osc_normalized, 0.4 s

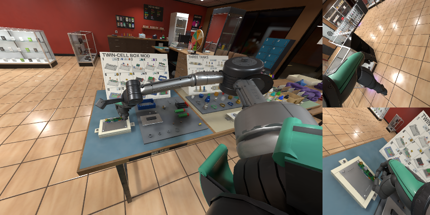R 535 -195 37, 6 1 -100, 100 -4 5, 0, tips 16 36 106, 20 55 108, 7 44 73, -10 40 65, -21 40 58. L 477 359 298, 0 0 -100, -85 -53 0, 96, tips 15 12 123, 21 -106 124, 4 -106 125, -13 -107 122, -28 -104 102. Base. Head -40 30. Camera 130 -59 400, 59 -56 -59, -64 -76 9

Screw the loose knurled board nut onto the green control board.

[0.000, 0.000, 0.000, 0.000, 0.000, 0.000, 0.96, 0.004, -0.041, 0.015, -0.010, 0.055, 0.017, 0.000, 0.000, 0.000, 0.000, 0.000, 0.000, 0.000, 0.000, 0.000, 0.000, 0.000, 0.000, 0.000, 0.000, 0.000, -1.00, 0.000, 0.000, 0.000, 0.000, 0.000, 0.000, 0.000, 0.000, 0.000, 0.000, 0.000, 0.000, 0.000, 0.000, 0.000, 0.000, 0.000, 0.000, 0.000, 0.000]
